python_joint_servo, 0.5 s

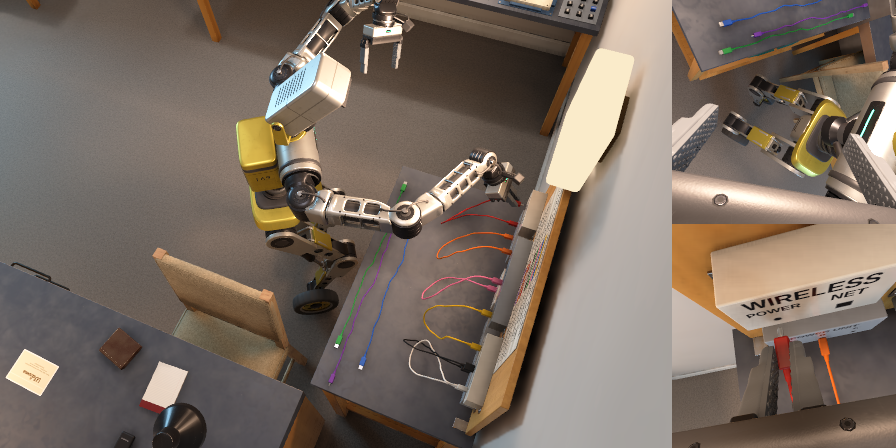R joints 97 29 -96 63 63 -76 69, 675 -271 227, 51 -31 -80, -53 -85 0, 12. L joints 106 43 -56 93 136 -107 14, 337 130 465, -20 -53 -82, -84 -34 43, 110. Torso joints 385. Base. Camera 133 -1011 1823, 0 43 -90, 98 -15 -8
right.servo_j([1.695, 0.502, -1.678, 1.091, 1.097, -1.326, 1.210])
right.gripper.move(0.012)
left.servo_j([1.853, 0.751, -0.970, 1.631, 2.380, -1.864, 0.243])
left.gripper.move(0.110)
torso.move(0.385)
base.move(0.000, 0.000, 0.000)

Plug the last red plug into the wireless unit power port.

right.servo_j([1.687, 0.470, -1.675, 1.010, 1.096, -1.309, 1.171])
right.gripper.move(0.000)
